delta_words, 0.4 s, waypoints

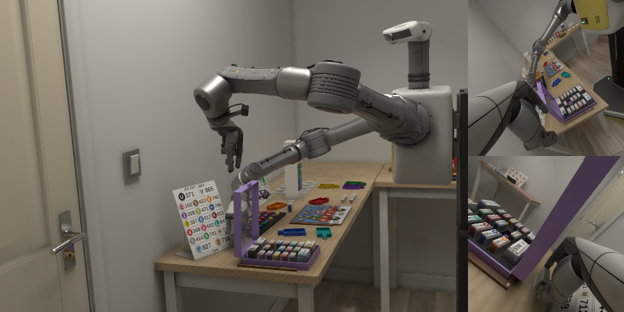R -14 579 1761, -5 97 -24, -28 -24 -93, 20, tips 14 25 134, 16 76 135, 7 47 80, -11 43 71. L -13 261 1473, -1 100 0, -30 0 -96, 24, tips 14 -23 134, 17 -78 135, 7 -47 80, -11 -43 71. Base. Camera 609, -1 16 99, 100 6 0

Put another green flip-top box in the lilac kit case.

R up 5 close 17t501515497i501488497m500500496r500500495 L right 0 open 1t499500500i500500500m500500500r500500500 B500500500
